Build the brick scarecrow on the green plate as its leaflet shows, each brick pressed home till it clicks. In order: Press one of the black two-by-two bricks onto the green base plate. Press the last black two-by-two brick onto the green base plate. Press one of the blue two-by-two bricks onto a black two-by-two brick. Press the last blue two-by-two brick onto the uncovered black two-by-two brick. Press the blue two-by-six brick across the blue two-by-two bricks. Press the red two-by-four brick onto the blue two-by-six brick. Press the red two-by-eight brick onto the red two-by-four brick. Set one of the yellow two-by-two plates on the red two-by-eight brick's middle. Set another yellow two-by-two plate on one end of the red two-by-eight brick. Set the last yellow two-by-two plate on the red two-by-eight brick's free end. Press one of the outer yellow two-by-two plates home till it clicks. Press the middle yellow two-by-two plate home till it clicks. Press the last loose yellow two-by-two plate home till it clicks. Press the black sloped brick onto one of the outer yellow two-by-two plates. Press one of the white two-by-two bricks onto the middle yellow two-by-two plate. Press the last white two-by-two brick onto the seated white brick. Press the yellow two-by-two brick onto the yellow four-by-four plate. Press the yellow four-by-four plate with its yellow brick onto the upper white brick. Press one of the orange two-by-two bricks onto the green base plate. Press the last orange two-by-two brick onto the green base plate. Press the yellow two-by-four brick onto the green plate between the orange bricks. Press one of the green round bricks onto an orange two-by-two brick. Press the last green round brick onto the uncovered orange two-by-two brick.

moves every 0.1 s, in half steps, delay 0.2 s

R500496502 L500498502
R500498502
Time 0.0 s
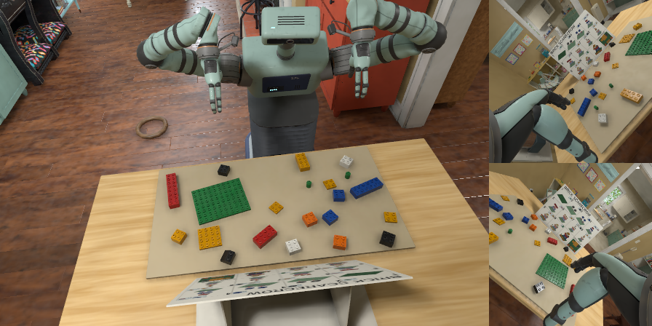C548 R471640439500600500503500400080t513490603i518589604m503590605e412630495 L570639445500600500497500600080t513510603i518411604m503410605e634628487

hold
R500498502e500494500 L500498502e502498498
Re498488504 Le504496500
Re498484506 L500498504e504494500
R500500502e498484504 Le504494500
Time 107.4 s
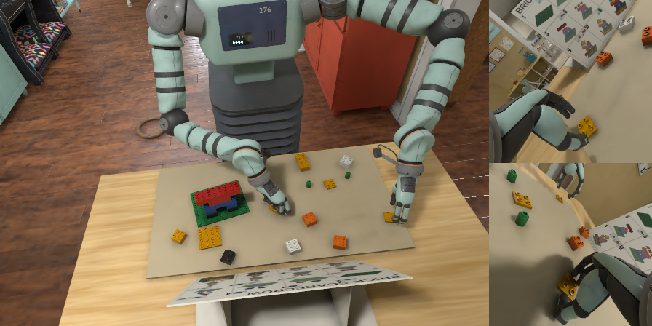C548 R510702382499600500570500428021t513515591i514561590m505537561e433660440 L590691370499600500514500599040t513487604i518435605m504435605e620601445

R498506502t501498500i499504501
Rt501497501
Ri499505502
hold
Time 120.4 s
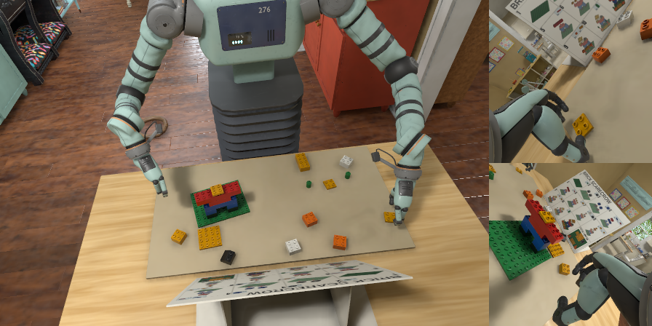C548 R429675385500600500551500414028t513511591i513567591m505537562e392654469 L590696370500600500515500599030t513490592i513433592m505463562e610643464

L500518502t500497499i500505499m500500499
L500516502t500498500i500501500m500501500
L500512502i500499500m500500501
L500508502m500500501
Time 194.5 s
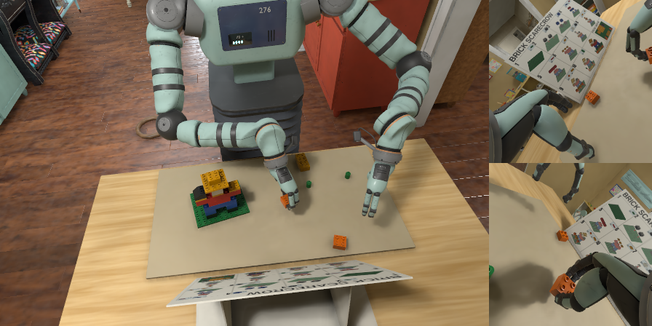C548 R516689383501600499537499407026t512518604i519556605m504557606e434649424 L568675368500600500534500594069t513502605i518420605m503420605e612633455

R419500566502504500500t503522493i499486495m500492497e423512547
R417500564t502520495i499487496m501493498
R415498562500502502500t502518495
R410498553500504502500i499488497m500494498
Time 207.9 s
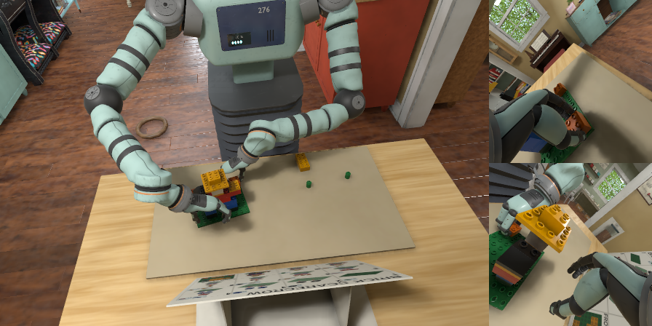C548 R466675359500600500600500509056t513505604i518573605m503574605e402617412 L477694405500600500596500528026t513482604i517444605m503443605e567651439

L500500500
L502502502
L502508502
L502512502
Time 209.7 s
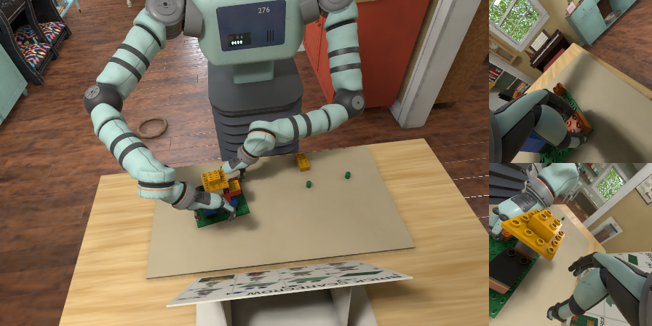C548 R469672359500600500600500508067t513499604i518579605m503579605e403616411 L477694405500600501596500528031t512485604i517442605m503442605e567651439

R543506508500506500500 L577472512500512502500t500507500i500489500m500489500
R545508511500506500500 L595486514500514500500
R545508513498506500500 L599496512500514500500
R543506516498506500500 L601500510500516500500e582478528
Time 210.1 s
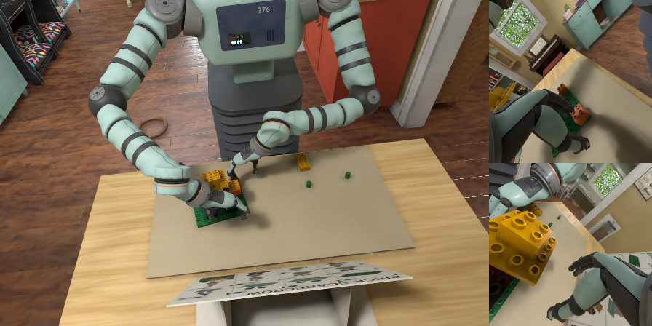C548 R478674360500600501600500503068t513499604i518580605m503579605e406616410 L489687406499600500598501522050t512493604i517430605m503430605e577648439

R540506520500506500500 L602500506500516498500e577474530
R540508520500506500500 L602502504502516498500e573468530
R544508525500504500500 L602502502502516500500
R558512542500504500500 L602502502502516500500t500499500
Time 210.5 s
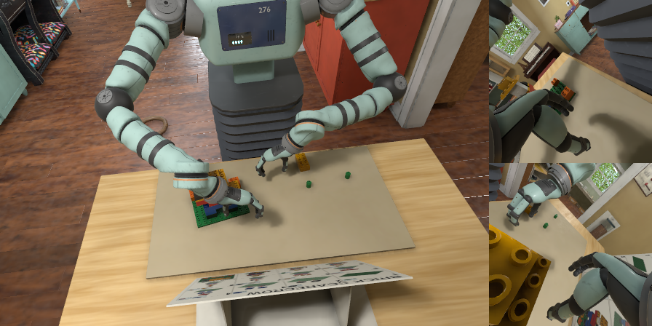C548 R487676363500600500600500498068t513499604i518580605m503579605e410618409 L512687408500600499599500511052t512494604i517429605m503429605e595643445

R572514564500506500500 L602502500500514498500
R570514579 L602502502500512498500
R563512589 L600500502500512500500
R555510594 L600500502500510500500
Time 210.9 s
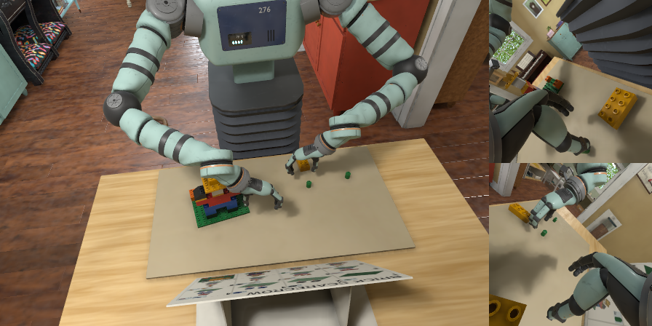C548 R501679374499600500600501494068t513499604i518580605m503579605e415620407 L534688408500600500600500499051t512493604i517429605m503429605e610635452

R551510596500496498500 L598498502
R551512596500494498500 L592496501
R551512594500494500500 L582496500
R553510592500490500500 L560504502
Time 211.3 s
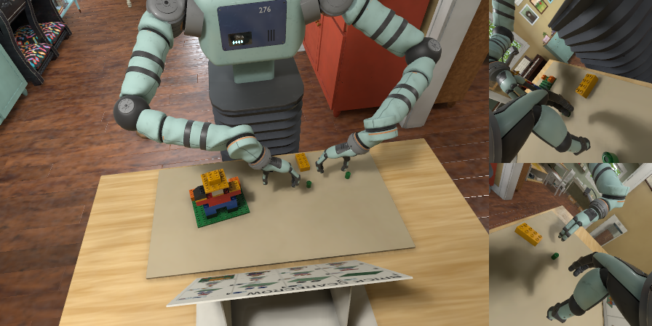C548 R514682395500600500600500496068t513499604i518580605m503579605e420623408 L557688408499600499600501494051t512493604i517429605m503429605e619627461

R555512590500486500500 L532510503
R556514586500480500500 L512506501
R553514576500476500500 L502500500500500498500
R539516554500480498500
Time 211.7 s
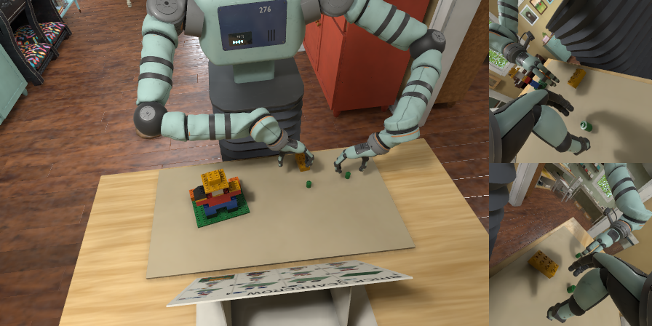C548 R527686415500600500600500505068t513499604i518580605m503579605e430630409 L568690408499600500600501494051t512493604i517429605m503429605e623624466

R521516530500488498500
R507510515
hold
hold
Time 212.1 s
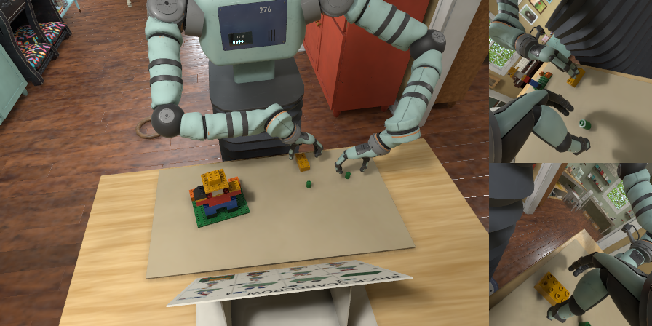C548 R534690425500600500598500518068t513499604i518580605m503579605e440634411 L569690408500600500600500494051t512493604i517429605m503429605e623624465

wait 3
L496496502
R496498500 L494496501
hold
hold
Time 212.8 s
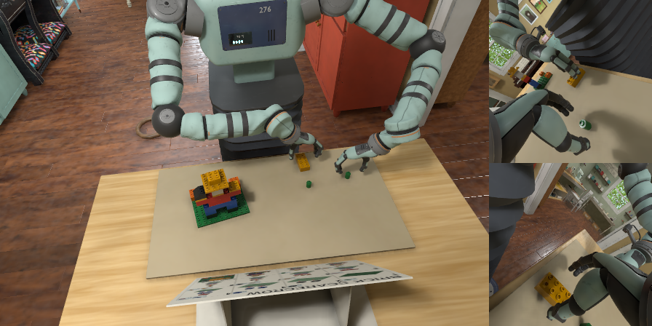C548 R534690425500600500598500517068t513499604i518580605m503579605e440635411 L568690408500600500600500494051t512493604i517429605m503429605e623624465

hold
R496514504t500506500i500495500m500494500
R494530503t500512500i500489500m500488500
R496528502t500512500i500488500m500488500
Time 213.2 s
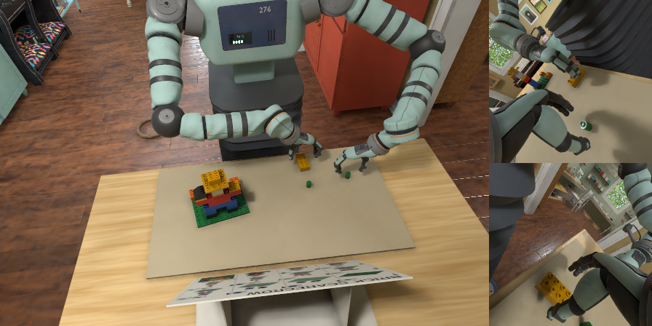C548 R534690425500600500598500517068t513499604i518580605m503579605e440635411 L568690408500600500600500494051t512493604i517429605m503429605e622624465

R498518502t500511500i500488500m500488500
R498506502500500500500t500511500i500488500m500488500
Rt500510500i500488500m500489500
Rt500509500i500494500m500495500
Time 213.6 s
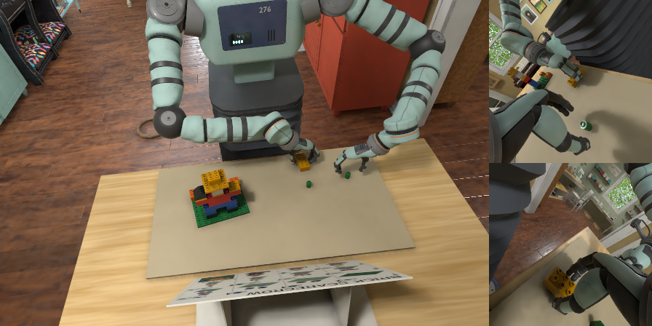C548 R533696425500600500598500518039t513513605i518565605m503564605e440637413 L568690408500600500600500494051t512493604i517429605m503429605e622624465

R498494502t500499500i500499500m501500500
R492474501500502500500t501510498i500493498m501497499
R484456500500506500500t502522493i499485495m500493497
R460462500500518500500t502529489i499481493m500490496
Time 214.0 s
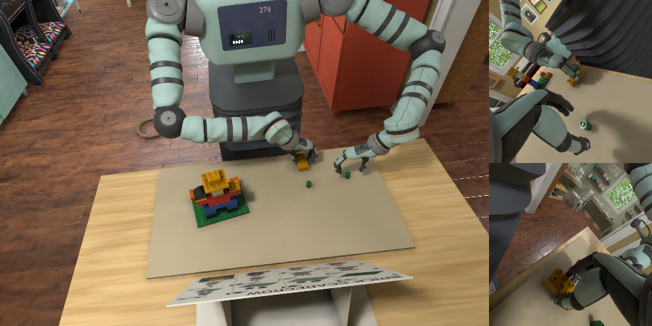C548 R533695425500600500598500517029t513517605i518559606m504559605e440637413 L568690408500600500600500494051t512493604i517429605m503429605e622624465

R436478498500530500500t502528490
R422486494500536500500t503529489i500480493m500489496
R415490489500538500500
R413492485500536500500t503528490m501489497
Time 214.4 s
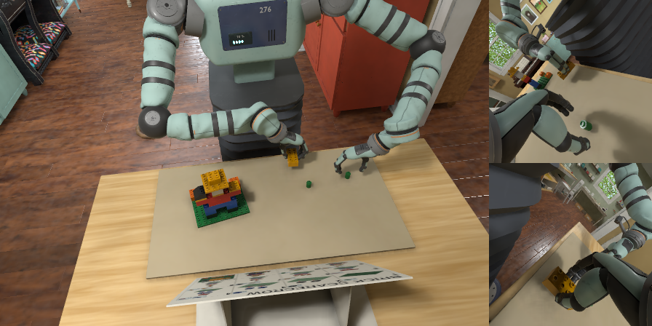C548 R523689424500600500600500501026t513519604i517557605m503558605e430636413 L568690408500600500600500494051t512493604i517429605m503429605e622624465

R411492483500536500500t503527491i498481494
R408492479500538502500t503526491i498482494m500490497 L500498502
R406490474500538502500t502524492i498484495m500491497
R404490472500536500500t502522493i499485495
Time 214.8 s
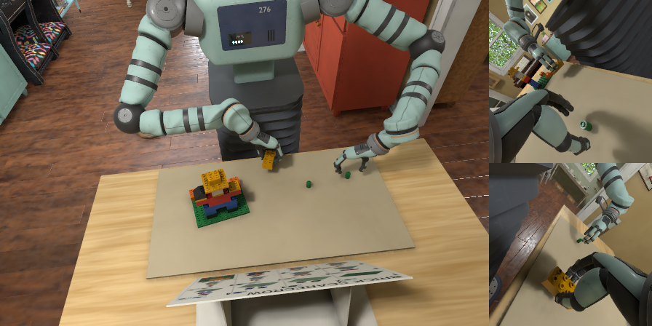C548 R504687420501600500596499472026t513519604i518557605m504558605e410638421 L568690408500600500600500494051t512493604i517429605m503429605e622624465

R404490472500536500500t502520494i499486496m500492497
R408490471500536502500
R414490471500538502500t502519495i500487497m500493498
R424492472500538500500t502520495i500486496
